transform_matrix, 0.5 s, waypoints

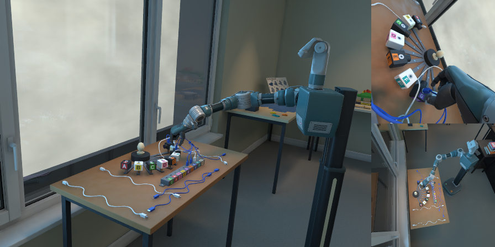R 743 -106 105, 3 -25 -97, 98 18 -1, 12, tips 15 28 124, 15 66 125, 6 43 73, -10 40 65, -22 39 58. Base. Camera 513 1655 714, 10 -96 -26, -99 -12 7
matrix: -0.178 0.984 0.035 0.743 0.951 0.180 -0.251 -0.106 -0.253 -0.011 -0.967 0.105; gripper: 0.012; thumb: 0.015 0.028 0.124; index: 0.015 0.066 0.125; middle: 0.006 0.043 0.073; ring: -0.010 0.040 0.065; little: -0.022 0.039 0.058
base: 0.000 0.000 0.000

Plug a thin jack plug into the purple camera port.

matrix: -0.178 0.983 0.036 0.744 0.960 0.182 -0.212 -0.106 -0.215 -0.003 -0.977 0.108; thumb: 0.016 0.029 0.124; index: 0.015 0.064 0.126; middle: 0.006 0.043 0.074; ring: -0.010 0.040 0.066; little: -0.022 0.039 0.059
